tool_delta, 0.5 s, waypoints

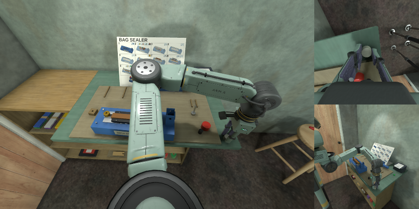R 319 495 273, 0 100 0, -28 0 -96, 25. Base. Camera 519, 0 73 69, 100 0 0

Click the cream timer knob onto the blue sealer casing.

R353533387500500485490 B500500500
